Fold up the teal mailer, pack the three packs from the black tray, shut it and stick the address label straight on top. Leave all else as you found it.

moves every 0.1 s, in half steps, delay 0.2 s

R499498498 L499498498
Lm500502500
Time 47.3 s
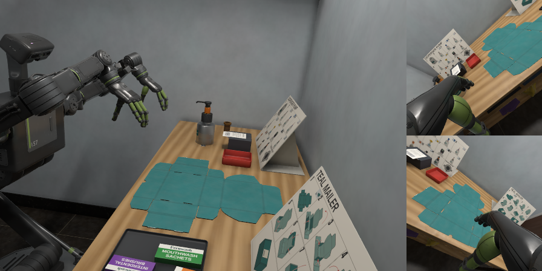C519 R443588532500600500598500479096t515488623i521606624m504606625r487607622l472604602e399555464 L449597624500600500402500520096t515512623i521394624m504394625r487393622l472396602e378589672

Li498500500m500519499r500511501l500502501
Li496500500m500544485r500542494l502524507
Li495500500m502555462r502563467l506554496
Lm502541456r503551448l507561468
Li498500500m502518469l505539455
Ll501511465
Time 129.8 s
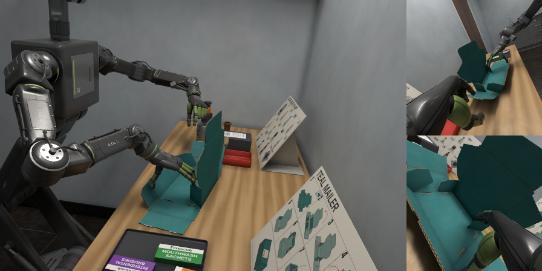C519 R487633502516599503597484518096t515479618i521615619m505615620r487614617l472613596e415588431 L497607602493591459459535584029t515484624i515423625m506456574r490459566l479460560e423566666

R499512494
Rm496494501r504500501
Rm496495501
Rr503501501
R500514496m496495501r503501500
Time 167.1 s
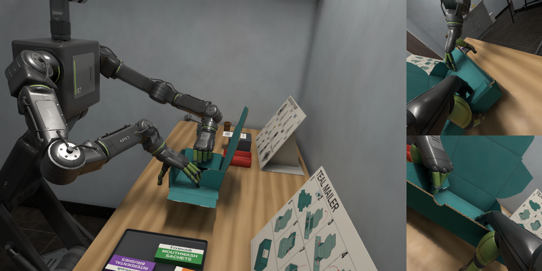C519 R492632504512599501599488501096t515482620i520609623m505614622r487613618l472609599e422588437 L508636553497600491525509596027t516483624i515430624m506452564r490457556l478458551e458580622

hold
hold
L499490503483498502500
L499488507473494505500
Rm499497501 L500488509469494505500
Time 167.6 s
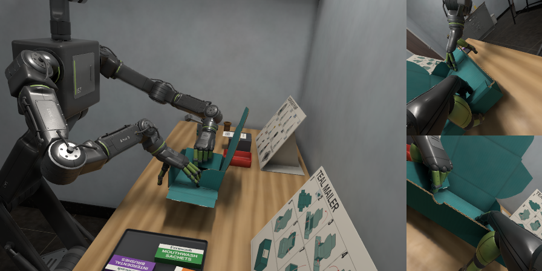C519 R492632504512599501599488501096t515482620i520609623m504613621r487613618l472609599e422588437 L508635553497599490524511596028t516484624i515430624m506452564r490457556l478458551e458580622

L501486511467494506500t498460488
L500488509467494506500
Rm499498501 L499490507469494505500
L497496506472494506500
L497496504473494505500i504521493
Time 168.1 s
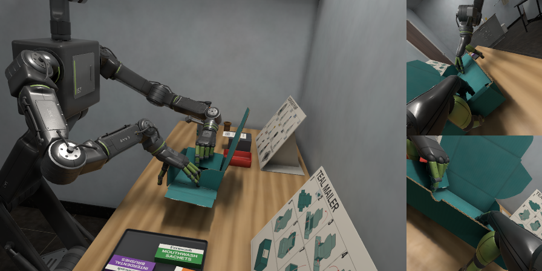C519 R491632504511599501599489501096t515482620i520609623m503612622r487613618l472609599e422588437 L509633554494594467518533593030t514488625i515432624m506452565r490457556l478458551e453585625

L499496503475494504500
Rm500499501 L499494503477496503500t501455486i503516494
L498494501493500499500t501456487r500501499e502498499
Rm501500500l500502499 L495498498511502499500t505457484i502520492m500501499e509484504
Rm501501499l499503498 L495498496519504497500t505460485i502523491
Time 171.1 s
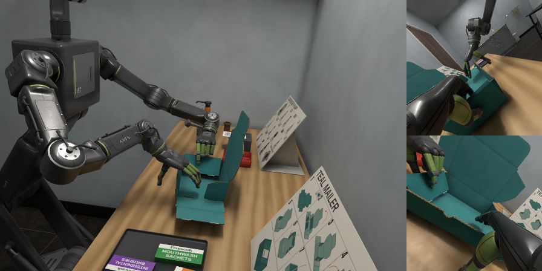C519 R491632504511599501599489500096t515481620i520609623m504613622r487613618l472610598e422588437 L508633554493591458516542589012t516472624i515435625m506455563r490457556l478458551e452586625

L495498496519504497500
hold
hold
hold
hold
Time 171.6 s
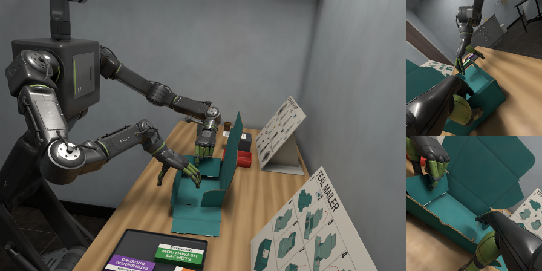C519 R491632504511599501599489500096t515481620i520609623m504613622r487613618l472610598e422588437 L508633553494596472520528594012t517472624i515435624m506455563r490457556l478458551e455584624

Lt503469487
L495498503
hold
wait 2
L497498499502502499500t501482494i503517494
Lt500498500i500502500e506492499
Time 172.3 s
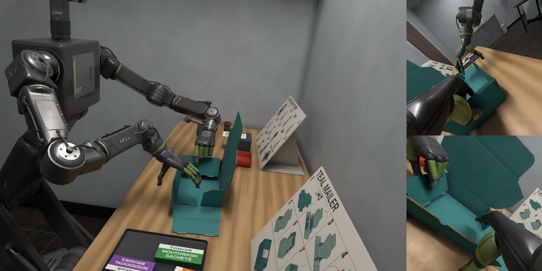C519 R491632504511599501599489500096t515481620i520609623m504613622r487613618l472610598e422588437 L508634554494596472519528594012t516472624i515435624m506455563r490457556l478458551e454584625

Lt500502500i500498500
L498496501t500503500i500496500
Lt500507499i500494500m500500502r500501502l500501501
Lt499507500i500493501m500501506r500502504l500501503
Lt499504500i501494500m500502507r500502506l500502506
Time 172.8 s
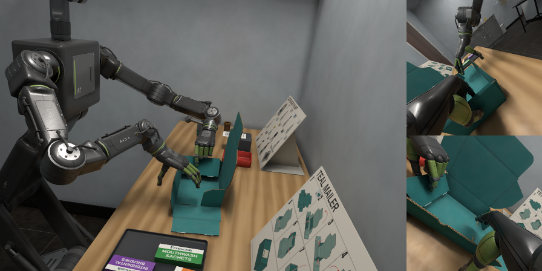C519 R491632504511599501599489500096t515481620i520609623m504613622r487613618l472610598e422589437 L508633554494596473520528594018t516475624i515430625m506455563r490457556l478458551e455583625

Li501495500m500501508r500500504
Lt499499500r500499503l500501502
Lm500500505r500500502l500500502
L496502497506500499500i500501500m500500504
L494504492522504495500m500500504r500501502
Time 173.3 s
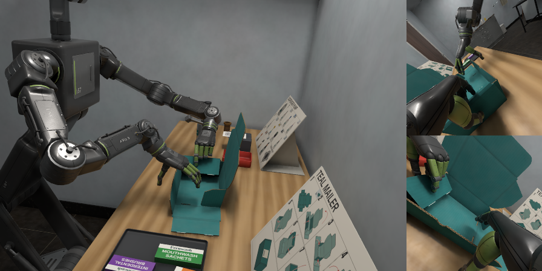C519 R491632504511599501599489500096t515481620i520609623m504613622r487613618l472610598e422589437 L508633554494596473520528594026t515480624i515422625m506456571r490458563l478461556e455583625

L492506489532508492500i500502500m500500504l501500502
L493506486536510490500m500500501
L494512489530508493500t500498500i500503500m500500499r500501501
L495524496519504497500t501493499i501507500m500500497r500501499l500500499
L496536502t500492499m500500497r500500497l500500497
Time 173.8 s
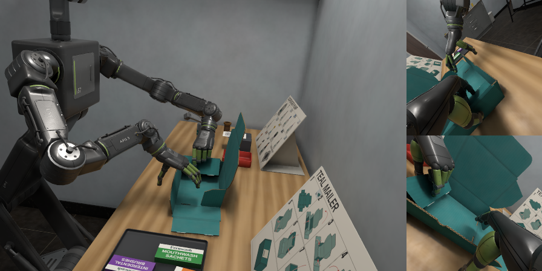C519 R491632504511599501599489500096t515481620i520609623m504613622r487613618l472610598e422589437 L507634552500600498527502596027t515481624i515421625m506457575r490459565l479461559e459578621

L496548505504500500500m500500497
L495552507m500500497
hold
hold
Li502512500
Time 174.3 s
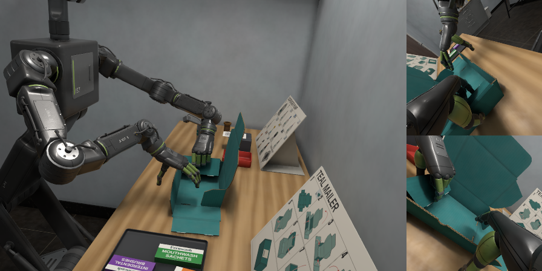C519 R491632504511599501599489500096t515481620i520609623m504613622r487613618l472610598e422589437 L507638551501600498527502596032t517484624i514417624m506456571r490459562l479461556e459579619

L497536511507502501500
L495536512505502502500
hold
L495536512507500501500
L495534512507500501500
hold
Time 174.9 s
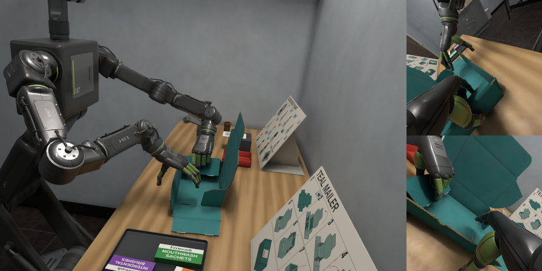C519 R491632504511599501599489500096t515481620i520609623m504613622r487613618l472610598e422589437 L507638551500600497527503596032t517484625i514417624m506456570r490459562l479461556e459580619

L496534514505500502500
hold
hold
L496534514505500502500
hold
hold
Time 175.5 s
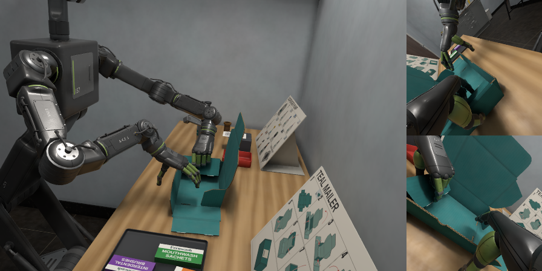C519 R491632504511599501599489500096t515481620i520609623m504613622r487613618l472610598e422589437 L507638551500600496527504596032t517484624i514417624m506456570r490459562l479461556e459580619

L497528515497498504500t499494500i501507501
L498524517488496507500t500499500i500501500m500500501
L499518519483494507500t500502500i500498500
L499514519480492506500t500502500i500496500m500501501
L499508516479492507500m500501501
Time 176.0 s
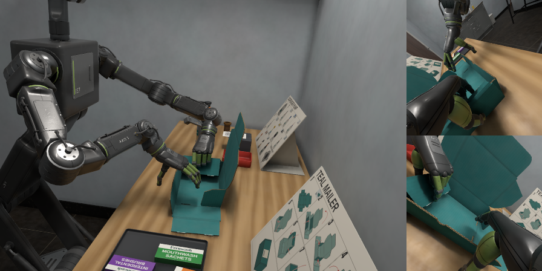C519 R491632503511599501599489500096t515481620i520609623m504613622r487613618l472610598e422589437 L507638551497599488526512596035t517486625i514417624m506454569r490459562l479461556e458581620

L499502514480494506500i500500499m500501501
L498490510487496505500i500502500e494500510
L498480505t498500500i501507501m500503506r500501504l500500503
L499480503t498501499i501508501
Lt498501500
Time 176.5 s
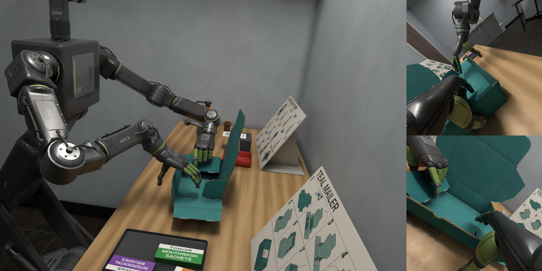C519 R491632504511599501599489500096t515481620i520609623m504613622r487613618l472610598e422588437 L507636553494596474520527594040t517490625i514415624m506455569r490459562l479461556e455584623

L496494502t500494500i501506500
Li501505500m500500498r500499498l501500499
L499498503t501491500i501506500
L499496503t500493499i501506499m500500498l500500498
Lt499493499i500507499m500500498r500500498
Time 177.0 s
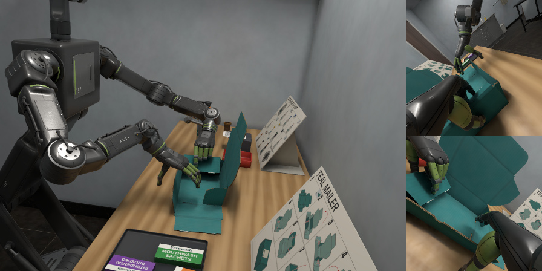C519 R491632504511599501599489500096t515481620i520609623m504613622r487613618l472610598e422588437 L507634553494596473520527594033t515488625i515423625m506457573r490460565l479461559e455583625

L498496501t499493499i500507499
hold
Lt500493500i501506500
L498498501t500493499
Lt500492499i501507499
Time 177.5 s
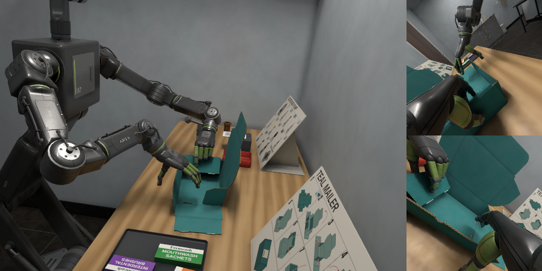C519 R491632504511599501599489500096t515481620i520609623m504613622r487613618l472610598e422588437 L508634554494596473520528594027t515484624i515427625m506457571r490460563l478461557e455583625

Lt500492499
hold
L498496501
L499496503496500500500
L499494503494498501500
L497494504494498501500
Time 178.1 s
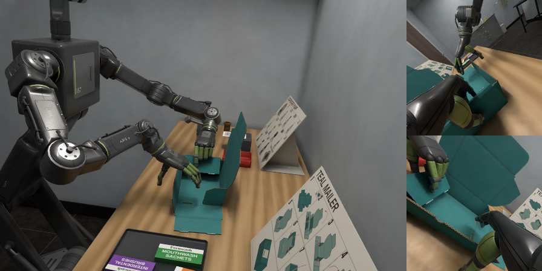C519 R491632504511599501599489500096t515481620i520609623m504613622r487613618l472610598e422588437 L508634554494596473520528594026t515483624i515427625m506457571r490460563l478461557e455583625

L498494505489498501500
L500496504483496502500
L500496504480494504500t500494499i500506499
L498498505480494504500
L498498505480494504500t500493499
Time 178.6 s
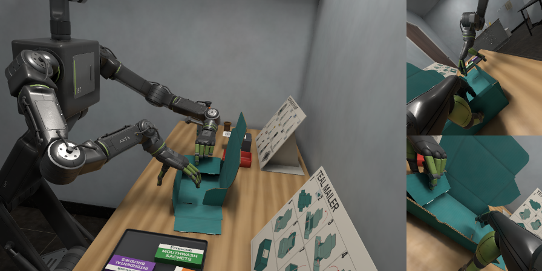C519 R491632504511599501599489500096t515481620i520609623m504613622r487613618l472610598e422588437 L508633554493592462516539591022t515481624i516430624m506457571r490460563l478461557e452586626

L499498503481496503500
L497498499497500499500i501504500
L497500495514504497500i501505500
L496500493523506497500
L496500493525506496500t500495500i500506499
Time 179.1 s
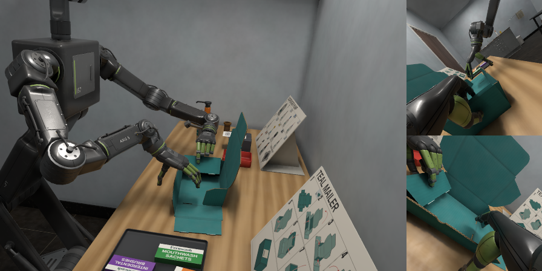C519 R491632504511599501599489500096t515481620i520609623m504613622r487613618l472610598e422588437 L508632555493587450513550586019t515478624i515431624m506457570r490460563l478461557e450589626

L495502494525506496500
L495504496524506494500t500494499
L496506497516504496500
hold
L496506500
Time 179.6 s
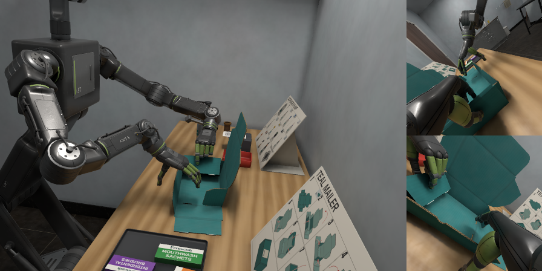C519 R491632504511599501599489500096t515481620i520609623m504613622r487613618l472610598e422588437 L508632554495596471520529594018t516478624i515433624m506457570r490460563l478461557e454583625

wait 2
L496506500500500500500
L496506500498500501500
L496506502496500502500
L496506502495500503500
L496504502490498503500
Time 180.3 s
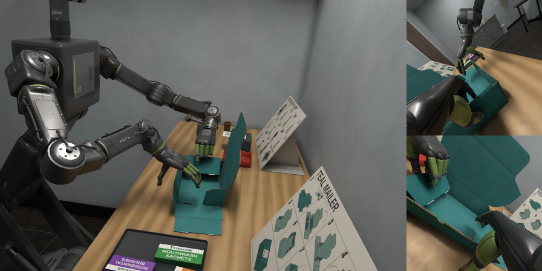C519 R491632504511599501599489500096t515481620i520609623m504613622r487613618l472610598e422588437 L508632554494595471519530594018t516478624i515433624m506457570r490460563l478461557e454584625

L497504504484496504500e492510502
L497504504480494504500
L497502504480494504500
L497500504479494502500
L497500504481496503500
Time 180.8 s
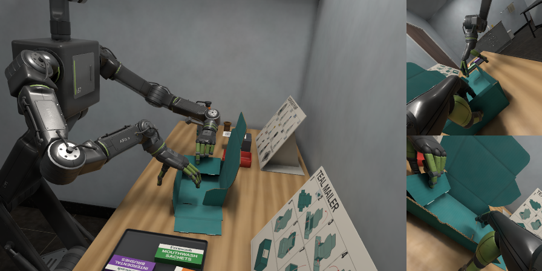C519 R491632504511599501599489500096t515481620i520609623m504613622r487613618l472610598e422589437 L508632555493590458515543589017t515477624i515432625m506457570r490460563l478461557e452587626

L497500499498500501500i501507499
L497502495514504497500
L497502495522506495500
L495502496525506496500
L495504494525506496500
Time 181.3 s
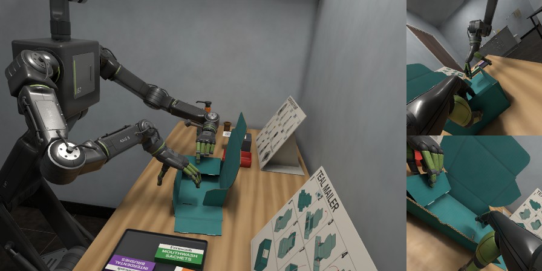C519 R491632504511599501599489500096t515481620i520609623m504613622r487613618l472610598e422588437 L508632554493590456515545588016t515476624i515433625m506457570r490460563l478461557e452586626

L495506496523506497500
L495508498514504497500
hold
L496508502503500501500
L496508502503500501500
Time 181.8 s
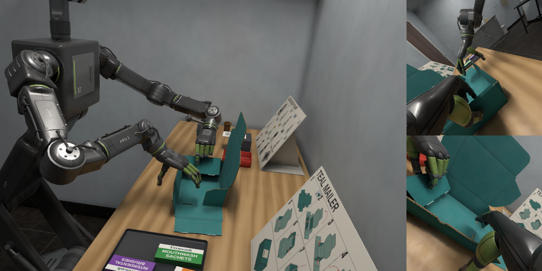C519 R491632504511599501599489500096t515481620i520609623m504613622r487613618l472610598e422588437 L508632554495596472520529594016t516477624i515434625m506457570r490460563l478461557e455583625

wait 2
L495508503500500500500
L495508503498500501500
L496508502496500502500
L496506502496498502500
L496506505490496503500
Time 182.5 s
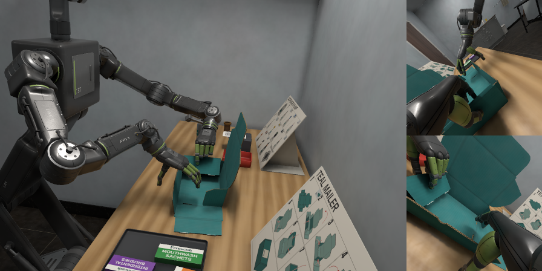C519 R491632504511599501599489500096t515481620i520609623m504613622r487613618l472610598e422588437 L508632554494595470520530593016t516477624i515434625m506457570r490460563l478461557e454584625

L497506506484496504500
L498504505481496503500
L497502504480494504500
L498502505480494504500e491514500
L497502504481496503500
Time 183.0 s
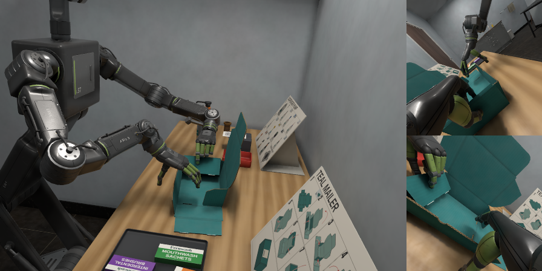C519 R491632504511599501599489500096t515481620i520609623m504613622r487613618l472610598e422589437 L508632554493591460516541590016t516476624i515433625m506457570r490460563l478461557e452586626

L497502499497500499500
L495502496514504497500
L495502496521506498500
L495504496523506497500
L495504494525506496500
